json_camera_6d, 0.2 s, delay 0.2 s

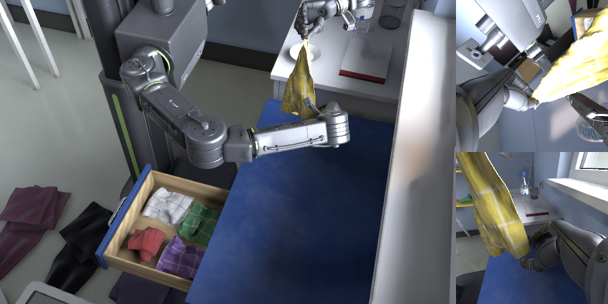R 235 -99 1222, -42 10 90, 75 -52 40, 33, tips 13 17 104, 17 62 105, 3 62 105, -10 63 102, -23 65 91. L 189 -286 1103, -31 79 -53, 94 17 -29, 0, tips 11 -34 105, 15 -40 105, 3 -39 105, -11 -38 102, -23 -40 92. Base. Camera 1217, -3 -64 -77
{"right": {"position": [0.235, -0.099, 1.222], "rotation": [-0.514, -0.846, -0.143, 0.749, -0.524, 0.405], "gripper": 0.033, "thumb": [0.013, 0.017, 0.104], "index": [0.017, 0.062, 0.105], "middle": [0.003, 0.062, 0.105], "ring": [-0.010, 0.063, 0.102], "little": [-0.023, 0.065, 0.091]}, "left": {"position": [0.189, -0.286, 1.103], "rotation": [0.143, 0.588, 0.796, 0.940, 0.171, -0.295], "gripper": 0.000, "thumb": [0.011, -0.034, 0.105], "index": [0.015, -0.040, 0.105], "middle": [0.003, -0.039, 0.105], "ring": [-0.011, -0.038, 0.102], "little": [-0.023, -0.040, 0.092]}, "base": [0.000, 0.000, 0.000]}

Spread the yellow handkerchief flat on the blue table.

{"right": {"position": [0.227, -0.102, 1.227], "rotation": [-0.513, -0.846, -0.144, 0.750, -0.524, 0.405], "gripper": 0.033, "thumb": [0.013, 0.016, 0.104], "index": [0.017, 0.062, 0.105], "middle": [0.003, 0.062, 0.105], "ring": [-0.010, 0.063, 0.102], "little": [-0.023, 0.065, 0.091]}, "left": {"position": [0.189, -0.286, 1.103], "rotation": [0.143, 0.588, 0.796, 0.940, 0.171, -0.295], "gripper": 0.000, "thumb": [0.015, -0.057, 0.094], "index": [0.017, -0.029, 0.100], "middle": [0.004, -0.035, 0.102], "ring": [-0.011, -0.038, 0.102], "little": [-0.023, -0.039, 0.092]}, "base": [0.000, 0.000, 0.000]}
